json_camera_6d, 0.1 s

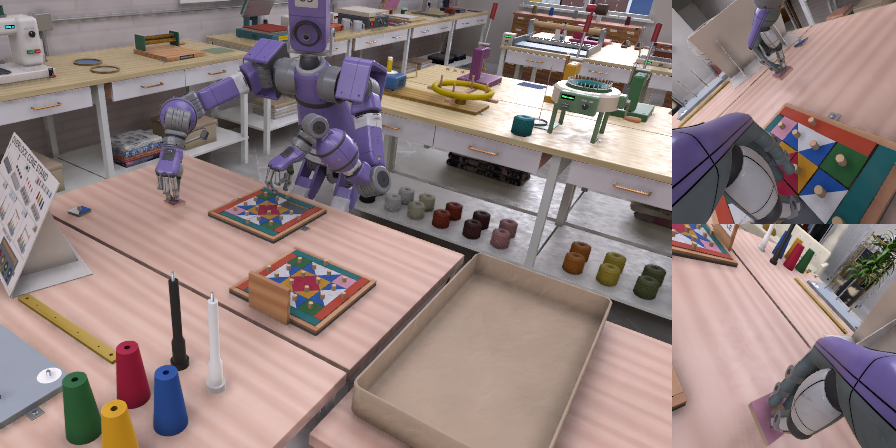R -475 -84 1626, -7 89 46, -9 45 -89, 4, tips 15 36 125, 25 54 126, 6 56 125, -10 41 65. L -175 -113 1723, -9 88 46, 83 -19 52, 23, tips 15 -27 124, 23 -66 126, 7 -66 125, -10 -40 66. Base. Camera 777, 7 -88 -46
{"right": {"position": [-0.475, -0.084, 1.626], "rotation": [0.994, 0.101, -0.045, -0.086, 0.453, -0.888], "gripper": 0.004, "thumb": [0.015, 0.036, 0.125], "index": [0.025, 0.054, 0.126], "middle": [0.006, 0.056, 0.125], "ring": [-0.010, 0.041, 0.065]}, "left": {"position": [-0.175, -0.113, 1.723], "rotation": [-0.544, -0.432, 0.720, 0.835, -0.191, 0.516], "gripper": 0.023, "thumb": [0.015, -0.027, 0.124], "index": [0.023, -0.066, 0.126], "middle": [0.007, -0.066, 0.125], "ring": [-0.010, -0.040, 0.066]}, "base": [0.000, 0.000, 0.000]}

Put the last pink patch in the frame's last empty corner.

{"right": {"position": [-0.441, -0.085, 1.632], "rotation": [0.995, 0.095, -0.035, -0.075, 0.456, -0.887], "gripper": 0.000, "thumb": [0.015, 0.039, 0.124], "index": [0.023, 0.051, 0.125], "middle": [0.006, 0.056, 0.125], "ring": [-0.010, 0.041, 0.064]}, "left": {"position": [-0.162, -0.103, 1.693], "rotation": [-0.680, -0.391, 0.620, 0.728, -0.259, 0.635], "gripper": 0.023, "thumb": [0.015, -0.027, 0.124], "index": [0.023, -0.065, 0.126], "middle": [0.007, -0.065, 0.125], "ring": [-0.010, -0.040, 0.066]}, "base": [0.000, 0.000, 0.000]}
